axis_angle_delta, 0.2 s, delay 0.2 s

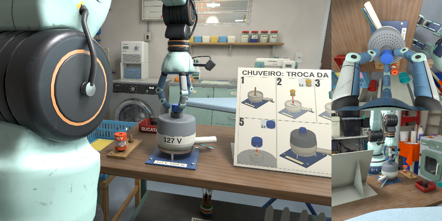R 380 70 956, 0 0 -100, -99 17 -1, 37, tips 0 -27 146, 23 13 147, -23 14 147. Base. Camera -176 -263 1079, 81 54 -21, 56 -83 2

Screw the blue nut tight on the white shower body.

position: 0.0 0.0 0.0; rotation: 0.00 0.00 -1.00 17.0; gripper: 1.1; thumb: 0.0 0.9 0.0; index: -0.7 -0.4 0.0; middle: 0.8 -0.5 0.0
base: 0.0 0.0 0.0
